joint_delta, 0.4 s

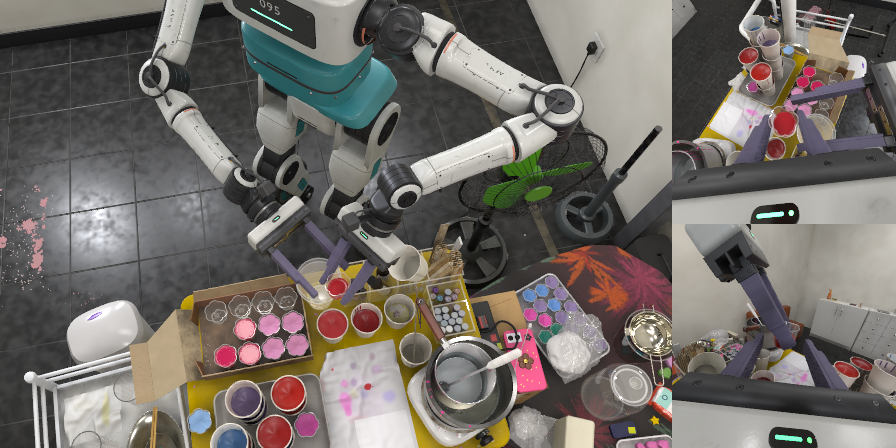R joints 56 -6 -85 67 -71 5 -54, 461 342 245, 21 97 -14, 98 -21 0, 72. L joints 54 91 -59 125 -109 53 29, 470 369 253, 57 -11 -82, -20 -98 -1, 47. Torso joints 383. Camera 792 590 1347, -36 -25 -90, -56 83 0

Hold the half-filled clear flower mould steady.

R487444526423599526370500 L500500500500500500500498
